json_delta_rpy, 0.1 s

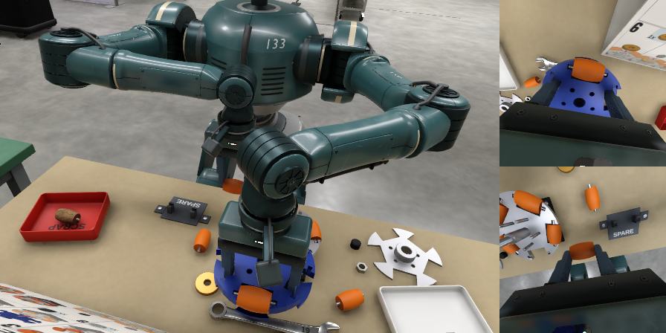R 329 34 928, 0 -1 -100, 0 -100 1, 43. L 557 138 953, 0 0 -100, 0 -100 0, 82. Base. Camera 837 174 1369, -78 -17 -61, -25 97 5

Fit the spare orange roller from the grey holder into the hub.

{"right": {"position": {"x": -2.8, "y": 22.6, "z": 2.5}, "grip": 0.28}, "left": {"grip": 0.64}}
